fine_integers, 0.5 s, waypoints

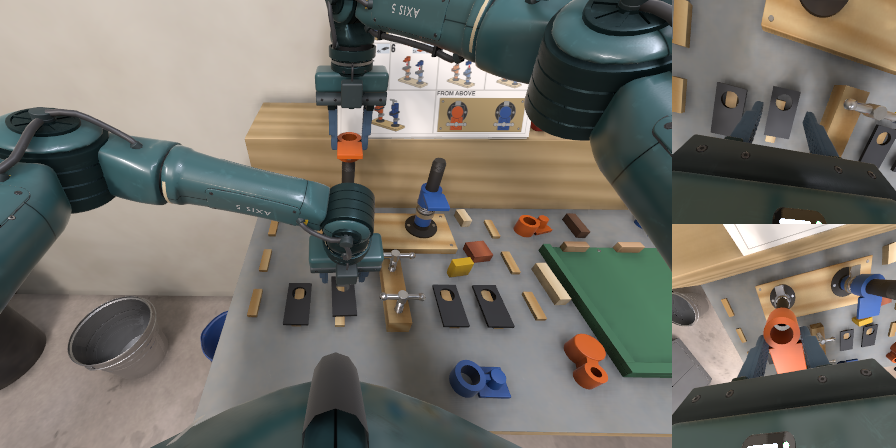R 586 -25 247, -1 0 -100, -2 -100 0, 44. L 420 -14 64, 25 1 -97, 3 -100 0, 57. Base. Head 0 44. Camera 112 0 495, 72 0 -69, 0 -100 0
58619,-2524,24661,31368,-291,-130,4371,42033,-1402,6365,-31093,-531,-4008,5687,0,0,0,-12,7670

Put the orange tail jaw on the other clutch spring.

58568,-2501,20901,31275,-281,-133,3492,42589,-1428,4249,-31111,-477,-4037,5687,-37,-8,-7,-12,7670
